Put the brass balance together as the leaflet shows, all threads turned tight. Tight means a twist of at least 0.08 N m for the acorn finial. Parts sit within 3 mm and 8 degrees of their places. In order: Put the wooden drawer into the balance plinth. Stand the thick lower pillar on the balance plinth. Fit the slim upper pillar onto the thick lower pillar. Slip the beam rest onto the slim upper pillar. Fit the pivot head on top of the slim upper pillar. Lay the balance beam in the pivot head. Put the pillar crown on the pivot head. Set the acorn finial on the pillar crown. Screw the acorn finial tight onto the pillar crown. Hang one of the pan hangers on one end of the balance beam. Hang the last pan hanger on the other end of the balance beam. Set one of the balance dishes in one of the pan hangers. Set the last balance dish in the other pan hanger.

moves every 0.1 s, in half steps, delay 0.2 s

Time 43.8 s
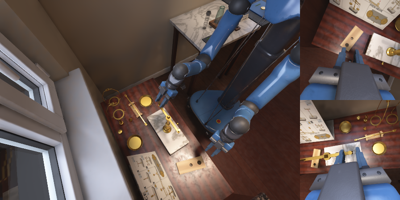C562 R500692349454582467447504585036e572687419 L566714284463586466432501574027e634711347

R487552563503490503500
R459586560506490504500
R443592553505490502500
R443578539503492501500
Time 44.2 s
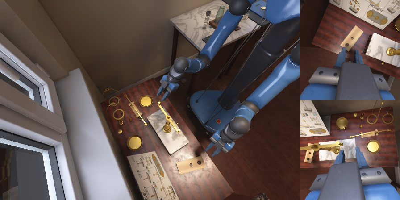C562 R501698361455582466441501581036e574694426 L566713284463586466432501574027e634711347

R457556526501494502500
R476532515
R492510506501500502500
hold
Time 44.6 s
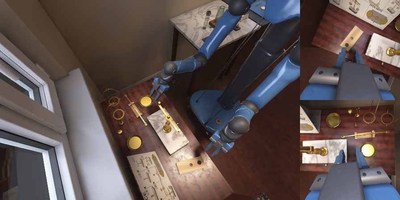C562 R490713369456583466437498577036e572699435 L565714284463586466432501574027e634711347

hold
hold
B501500500
B504500501
B509499502
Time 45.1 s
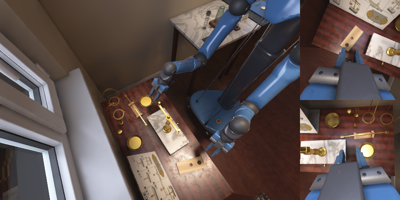C562 R490714369455583466437498578036e572699435 L566714284463586466432501574027e634711347

B514499502
B518499502
B522499503
B526498504
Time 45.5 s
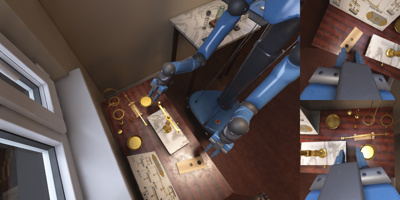C562 R487713367455582466437498577036e569699434 L564713283463586465432501573027e631711346

B528498505
R500500500 B530499505
B531499505
B532498505
